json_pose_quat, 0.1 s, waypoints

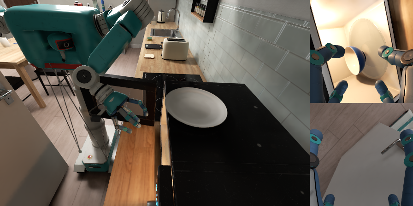R 325 -600 1366, 0 0 -100, 0 100 0, 126, tips 0 -73 123, 72 0 123, 0 72 123, -72 0 123. L 542 467 1151, 30 75 -59, 49 -65 -58, 64, tips 0 39 123, 39 0 123, 0 -39 123, -39 0 123. Camera 871 513 1510, -77 2 -64, -1 100 4
{"right": {"position": [0.325, -0.600, 1.366], "rotation": [0.001, 0.000, -1.000, 0.000], "gripper": 0.126, "thumb": [0.000, -0.073, 0.123], "index": [0.072, 0.000, 0.123], "middle": [0.000, 0.072, 0.123], "ring": [-0.072, 0.000, 0.123]}, "left": {"position": [0.542, 0.467, 1.151], "rotation": [0.380, -0.874, -0.175, -0.248], "gripper": 0.064, "thumb": [0.000, 0.039, 0.123], "index": [0.039, 0.000, 0.123], "middle": [0.000, -0.039, 0.123], "ring": [-0.039, 0.000, 0.123]}}

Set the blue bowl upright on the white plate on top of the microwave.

{"right": {"position": [0.326, -0.600, 1.379], "rotation": [0.000, -0.001, -1.000, 0.000]}, "left": {"position": [0.541, 0.466, 1.152], "rotation": [0.376, -0.877, -0.173, -0.243]}}
